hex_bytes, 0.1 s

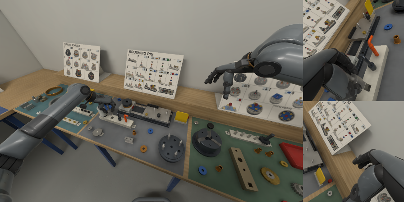R 291 259 375, 0 100 -1, -17 1 99, 96, tips 17 -13 122, 29 106 123, 6 107 125, -18 107 121. L -284 502 462, 0 100 0, -86 0 -51, 19, tips 17 -28 123, 25 -64 125, 6 -64 125, -14 -42 57. Base. Head 0 42. Camera 1468, 0 67 74, 100 0 0

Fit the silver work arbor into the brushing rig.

8008008008008008000008008008008008008008008008008008008007D0776784800800800F5A7F87EA7F4800800800800800800800800800800800800800800
